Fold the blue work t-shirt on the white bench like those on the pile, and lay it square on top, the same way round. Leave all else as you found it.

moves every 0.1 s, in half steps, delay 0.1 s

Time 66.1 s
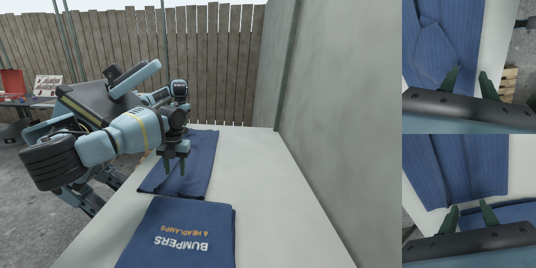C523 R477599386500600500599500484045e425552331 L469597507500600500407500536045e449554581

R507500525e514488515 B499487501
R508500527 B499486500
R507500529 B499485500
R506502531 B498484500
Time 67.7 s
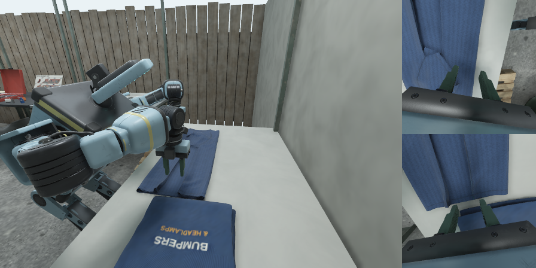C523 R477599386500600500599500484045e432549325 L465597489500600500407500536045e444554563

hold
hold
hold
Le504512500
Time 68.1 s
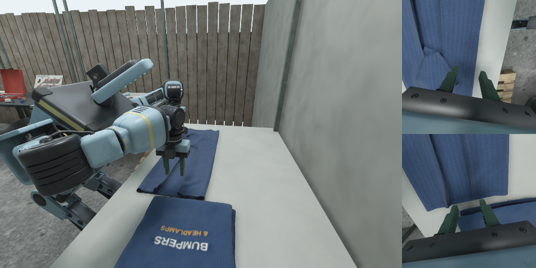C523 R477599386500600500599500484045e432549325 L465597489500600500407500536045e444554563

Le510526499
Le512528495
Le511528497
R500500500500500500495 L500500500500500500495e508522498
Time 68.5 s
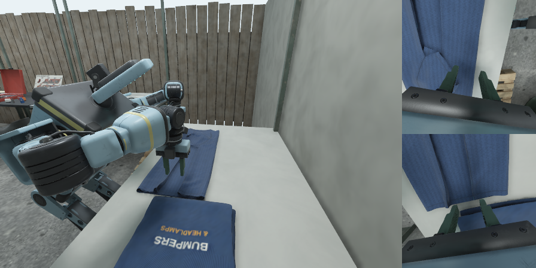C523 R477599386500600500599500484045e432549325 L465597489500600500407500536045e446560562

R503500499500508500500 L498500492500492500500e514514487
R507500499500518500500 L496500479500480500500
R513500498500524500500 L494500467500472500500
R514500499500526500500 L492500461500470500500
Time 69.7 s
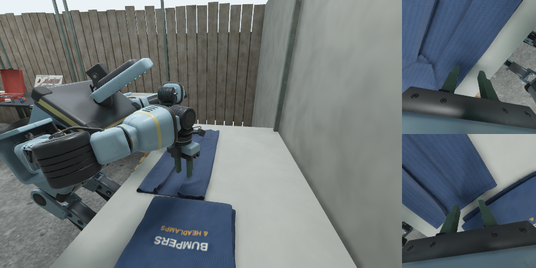C523 R487599385500600500578500438040e435549329 L459597460500600500402500479040e465553536

R519502499498524499500 L486502428500470500500
R519502499498526499500 L487502426500470500500
R517502498500526500500 L487502426498472499500e515480428
R515502497500526500500 L485502425498472499500
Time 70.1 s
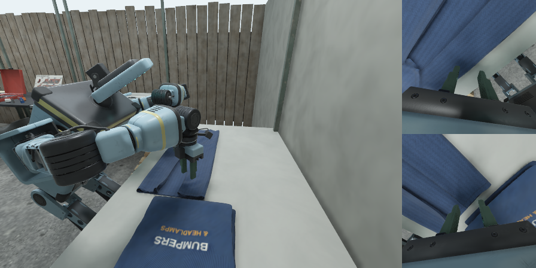C523 R491600385500600500565500424040e437549331 L456597444500600500409500458040e470550519

R514502499500524500500 L487502426500472500500
R514502499501524498500e504492509 L487504426500472500500
R512506500501526498500 L487506429500472500500
R510506499500526500500 L486506430498470499500
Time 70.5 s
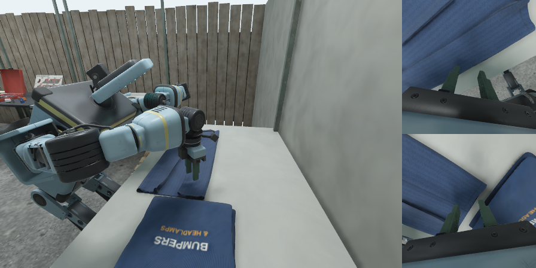C523 R494600385500600500549500413040e438548333 L453598427500600501420501439040e471547502

R510506499500524500500 L487508433498470499500
R509508500500524500500 L489510439500472500500
R507510499500526500500 L489510441500472500500
R505510498500526500500 L489510446497472501500
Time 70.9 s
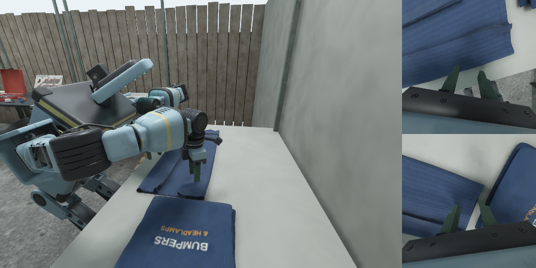C523 R496602384499600500531500405040e438549334 L451600413500600501436501423040e470546488

R504510500500526500500 L490512448497472501500
R504510500500524500500 L492514454500472500500
R503512499498524499500 L491514458500472500500
R503512499499526497500 L494514462500472500500
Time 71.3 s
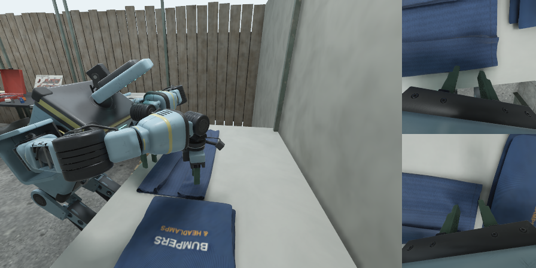C523 R497605384500600500512500401040e439549334 L449603403500600500454500411040e468547478

R502512501501526498500 L495516468500472500500
R503514499500524500500 L495516472500470500500
R503516499500524500500 L495516476500470500500
R500516500500526500500 L496516479498472499500
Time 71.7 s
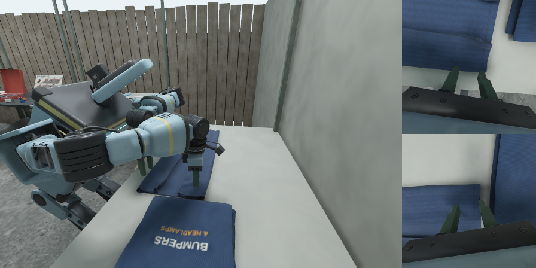C523 R497608384500600500493500400040e439550334 L448606396500600500475500403040e466548471

R498514499500518500500 L497516485498482499500
R500514500 L498516487500492500500
R502514501 L499516490
R500514500 L499516493
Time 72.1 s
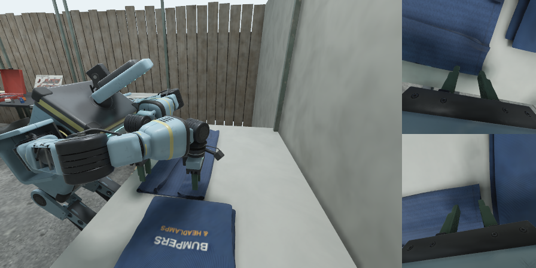C523 R497611384500600500485500401040e440552334 L447610393500600500484500401040e465550468

R500512500 L498516495
R500510500 L499514497
R500510500e501496503 L499512497
R500510500 L500510500
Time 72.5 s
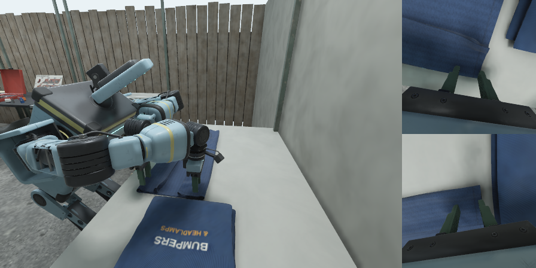C523 R497614384500600500485500401040e440552334 L447613392500600500484500401040e465552467

L500506500
hold
R500500500
hold
R500500500500500500505 L500500500500500500505
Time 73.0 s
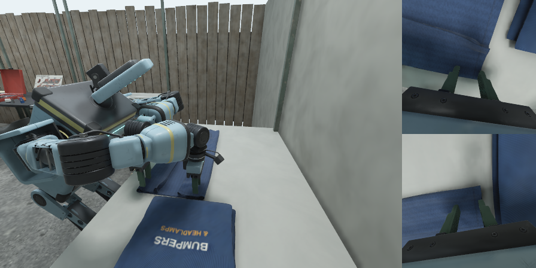C523 R497614384500600500485500401040e440552334 L447614392500600500484500401040e465552467

R500502500 L500504500
R500506500 L502506501
R499510502 L503510502
R499512502 L503514502
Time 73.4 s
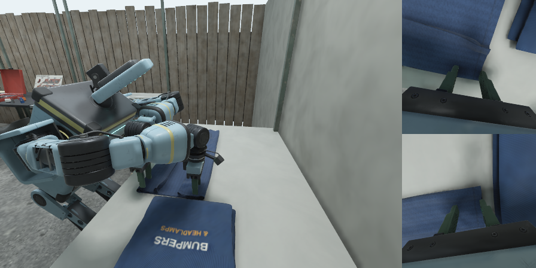C523 R497615384500600500485500401045e440553334 L447615393500600500484500401045e466553468

R501512503 L503516502
R501514503 L503516502
R501516503 L503516502
R499514502 L503516502
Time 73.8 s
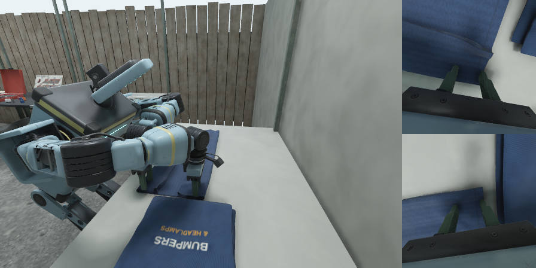C523 R497618385500600500485500401045e440554335 L448619393500600500484500401045e466555468

R499510502 L503512502
R500508500 L502510501e500500500
R500508500 L502506501e498494499
L502504501e499500497
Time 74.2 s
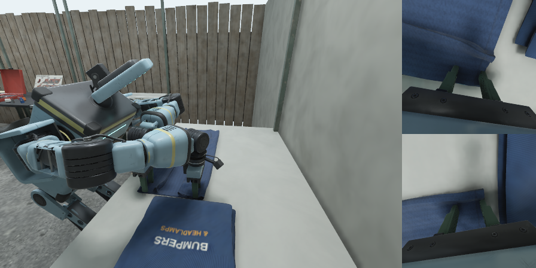C523 R497619385500600500485500401046e441555335 L449620393500600500484500401045e466555468

Le500500500
hold
hold
R500508500502500501490 L502504501500500500491
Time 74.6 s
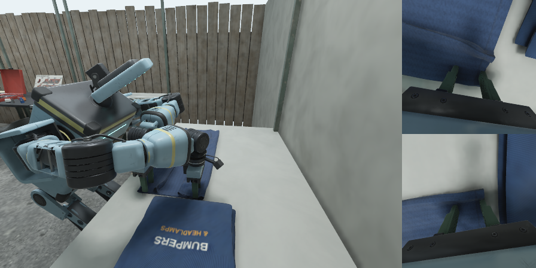C523 R497619385500600500485500401046e441555335 L449621393500600499484499401045e466555468

R500508500502500501490
hold
R500508500499500502503 L500504500503500499503
R500508500499500502497 L500504500503500499496
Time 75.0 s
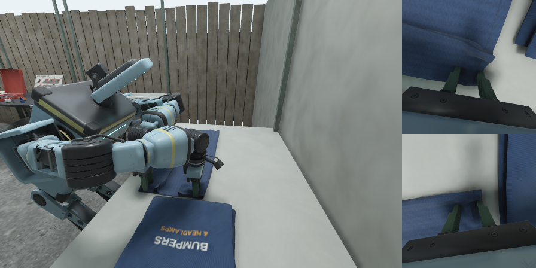C523 R497619385500600500485501401039e441555334 L449621393500600499484499401036e466555468

R500508500500500500500
hold
hold
R499508497500500500491 L500504500500500500493
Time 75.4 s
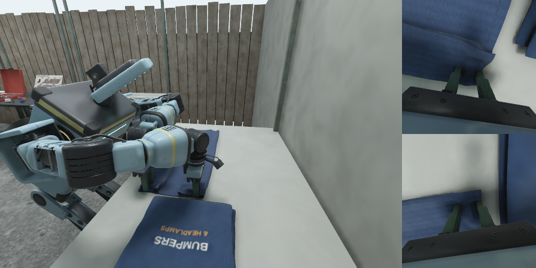C523 R497619385500600500485500401034e441555335 L449621393500600500484500401033e466555468

hold
R500508500499500502503
hold
R498508499500500500490 L502504501502500501494
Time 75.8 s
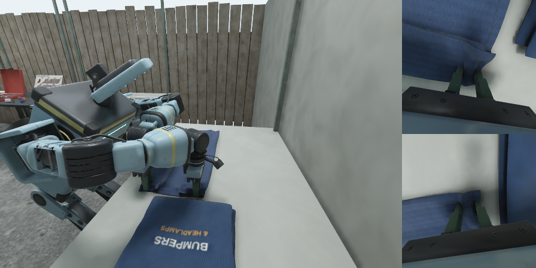C523 R497619385500600500485500401028e441555335 L449621393500600500484500401026e466555468

R499508497500500500490
R501508498499500502494
R500508500501500503503
hold
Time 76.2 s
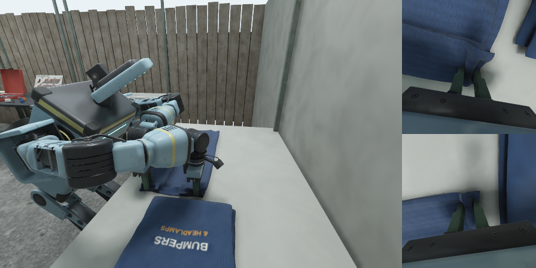C523 R497619385500600500485500401022e441555335 L449620393500600500484500401021e466555468

R499508497500500500500 L500504500500500500500
R501508498500500500491 L500504500500500500494
hold
hold
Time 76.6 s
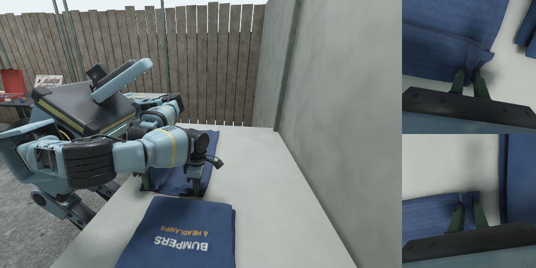C523 R497619385500600501485501401015e441555335 L449620393500600500484500401016e466555468

hold
R499508497499500502495 L500504500500500500494
hold
hold
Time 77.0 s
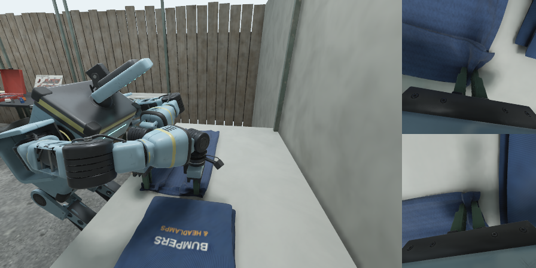C523 R497619385500600500485500401013e441555335 L449621393500600500484500401011e466555468

R499508497500500500494 L500504500502500501494
L500504500502500501494
hold
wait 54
R499502497 L500498500
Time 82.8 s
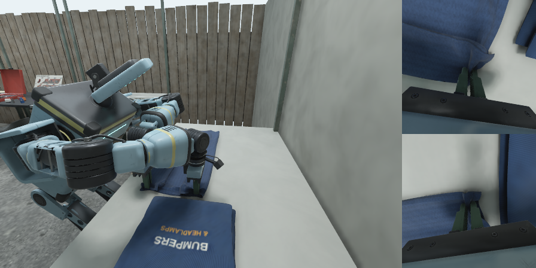C523 R497619385500600501485501401009e441555335 L449621393500600500484500401007e466555468

R498494499 L502492501
R500488500 L502486501
R501480503 L499478502
R502472505 L500474504
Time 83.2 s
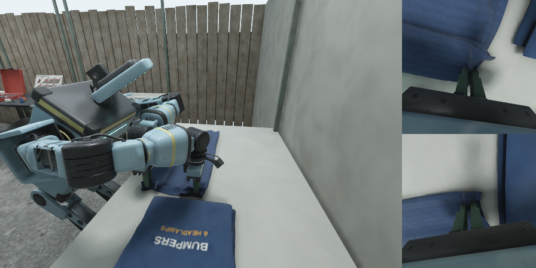C523 R497617386500600500485500401009e440554335 L449617394500600500484500401007e466553468

R502468505 L502470505
R502466508 L502466508
R503464511 L501462510
R502460513 L502460513
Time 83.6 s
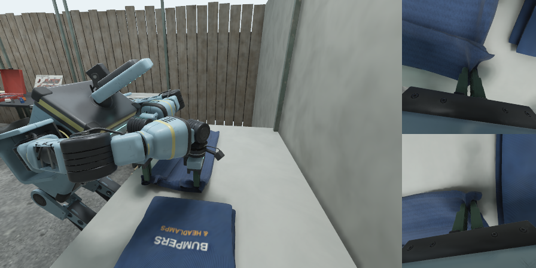C523 R498609387500600501485501401009e441550336 L449610396500600500484500401007e466550471

R503456515 L503456515
R504454518 L503456520
R504454521 L504456521e498470524
R505456524 L505456524e498472524
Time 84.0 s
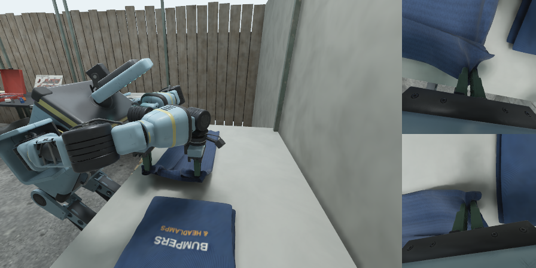C523 R498599391500600501485501401009e441546340 L450600400500600500484500401007e466544475

R504456525 L504456525
R506460526 L503460527
R505466528 L505464528
R505468528498500499500 L505468528
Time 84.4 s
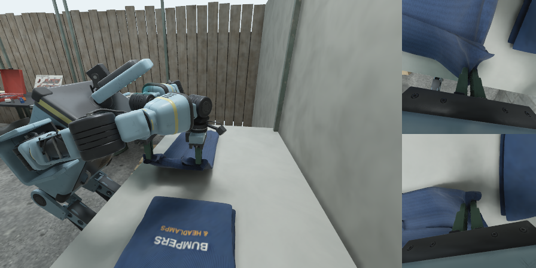C523 R499591397500600501485501401009e442542346 L451591405500600500484500401007e466540481

R507472529 L505472528
R505478528 L505478528
R504482525 L506482526
R505484524 L505486524
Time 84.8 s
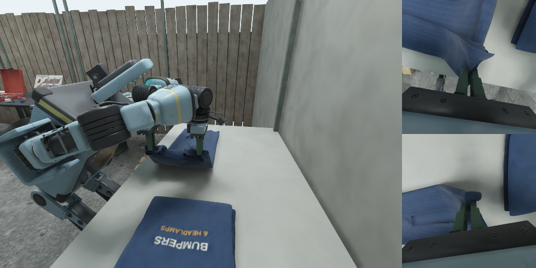C523 R500586403500600500485500401009e444540351 L452587411500600500484500401007e466539486

R504488521 L504488521
R503492520 L504492518
R503496515 L503494515
R502498508
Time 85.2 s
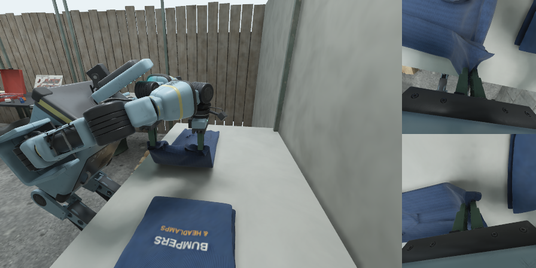C523 R501583407500600500485500401009e445539356 L453584415500600500484500401007e467538490

hold
hold
hold
hold
B500502500
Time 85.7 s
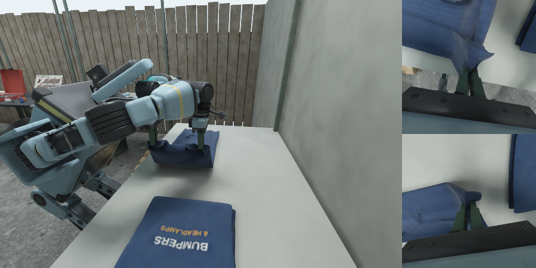C523 R501583408500600500485500401009e445539357 L453584416500600500484500401007e467538491

B500505500
B500508500
B500512500
B500515500
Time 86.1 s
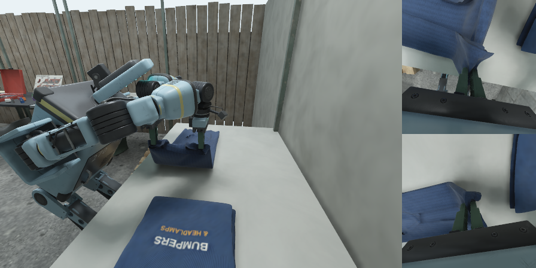C523 R502583410500600500485500401009e445539360 L453584418500600500484500401007e468538494

B501518500
B501520501
B501523501
B500526500
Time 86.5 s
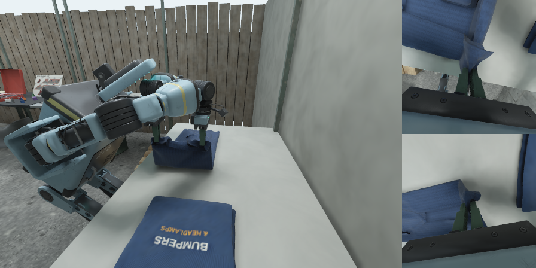C523 R503583418500600500485500401009e447539369 L455584426500600500484500401007e469538503

B500528500
B501530500
B501532500
B501534500
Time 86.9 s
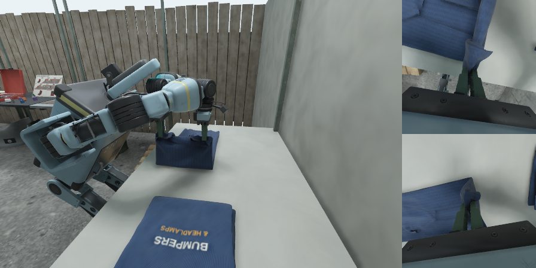C523 R506583431500600500485500401009e450539382 L457584439500600500484500401007e472538516

B500535501
B500536501
B501538500
B501538500
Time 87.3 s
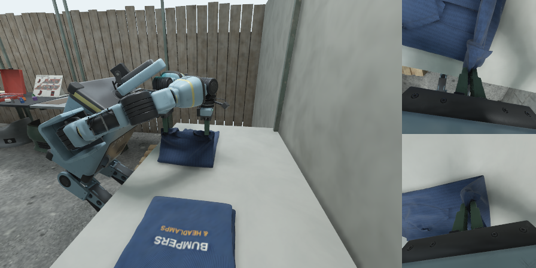C523 R508583447500600500486500401009e453539398 L460584455500600500485500401007e474538532

B501539501
B501539501
B501539500
B501538500
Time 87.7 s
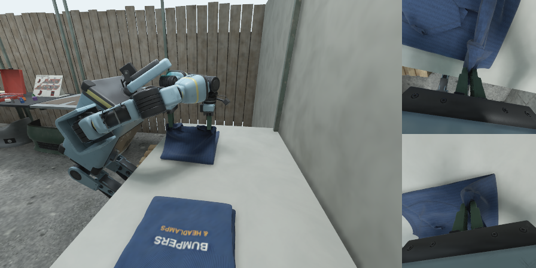C523 R512583464500600500486500401009e456539415 L463584472500600500485500401007e478538549

L500500500 B501537501
B501536501
B500535500
B500534500
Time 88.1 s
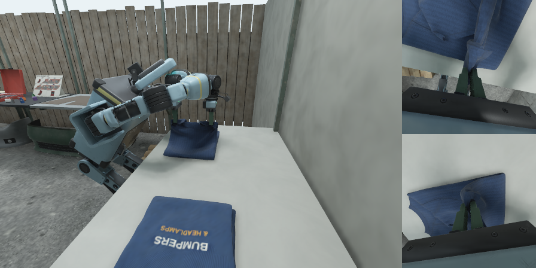C523 R515583480500600500486500401009e459539431 L466584488500600500485500401007e481538565

B501533500
B501531500
B501528500
B500525501
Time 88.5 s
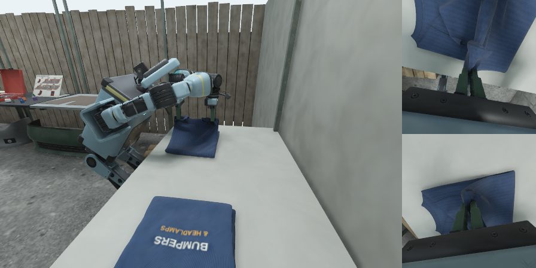C523 R517583493500600500486500401009e461539441 L469584501500600500485500401007e482538576

B500523501
B501520500
B501518500
B500515500
